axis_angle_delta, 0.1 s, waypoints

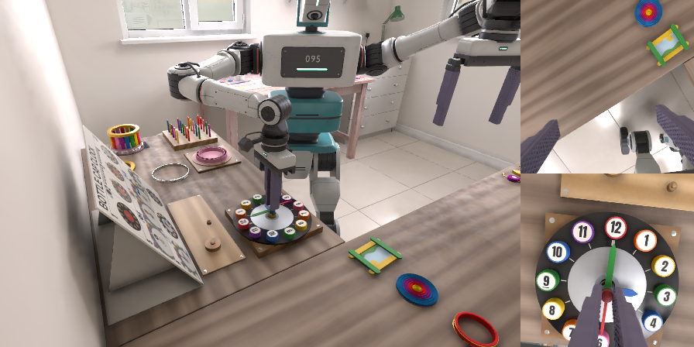R 504 -139 71, 0 0 -100, -89 -46 0, 15. L 520 301 316, 0 0 -100, 9 -100 0, 128. Base. Camera 1171 -182 537, -87 1 -49, 1 100 1

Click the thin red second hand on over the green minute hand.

right position: 0.0 0.0 -0.7; rotation: 0.49 -0.26 0.83 0.4; gripper: 0.8
left position: 0.0 0.0 0.0; rotation: 0.21 -0.13 -0.97 0.9
base: 0.0 0.0 0.0
